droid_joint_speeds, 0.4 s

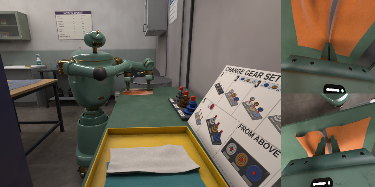R joints 97 -12 -85 92 -138 120 19, 368 139 13, 0 0 -100, -70 71 0, 19. L joints 88 55 -68 114 130 -127 -34, 488 265 25, 0 1 -100, -71 71 1, 2. Torso joints 199. Base. Camera 1299 -705 322, -66 71 -26, 73 68 -1

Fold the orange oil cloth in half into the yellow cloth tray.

[0.00, 0.01, 0.00, 0.01, 0.00, 0.00, 0.00, 0.87, 0.00, 0.00, 0.00, 0.00, 0.00, 0.00, 0.00, 1.00, 0.000, 0.000, 0.000, 0.000]
